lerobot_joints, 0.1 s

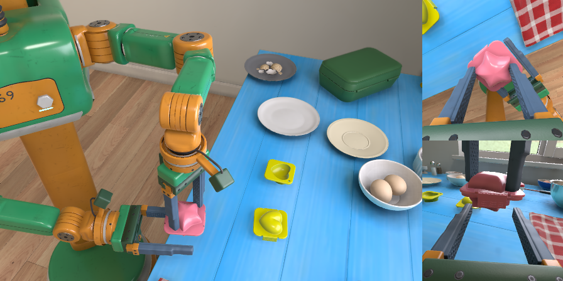R joints 39 -3 -75 59 -139 -12 -2, 433 211 70, 49 87 -1, 87 -49 -1, 64. L joints 99 42 -90 77 -84 96 60, 426 212 125, 0 -2 -100, 42 -91 2, 54. Torso joints 702. Camera 786 84 656, -66 32 -68, 44 90 0
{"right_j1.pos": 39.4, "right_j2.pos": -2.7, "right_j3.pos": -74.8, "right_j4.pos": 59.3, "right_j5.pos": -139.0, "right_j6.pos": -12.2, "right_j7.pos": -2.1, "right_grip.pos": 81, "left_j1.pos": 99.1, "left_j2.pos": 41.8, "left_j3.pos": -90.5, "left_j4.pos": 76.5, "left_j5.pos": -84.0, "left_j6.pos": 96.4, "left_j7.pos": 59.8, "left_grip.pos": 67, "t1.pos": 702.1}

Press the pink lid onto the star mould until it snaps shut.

{"right_j1.pos": 37.0, "right_j2.pos": 0.9, "right_j3.pos": -73.6, "right_j4.pos": 64.4, "right_j5.pos": -139.2, "right_j6.pos": -11.0, "right_j7.pos": -3.7, "right_grip.pos": 84, "left_j1.pos": 100.3, "left_j2.pos": 50.1, "left_j3.pos": -89.9, "left_j4.pos": 84.8, "left_j5.pos": -83.4, "left_j6.pos": 98.0, "left_j7.pos": 59.9, "left_grip.pos": 55, "t1.pos": 702.0}
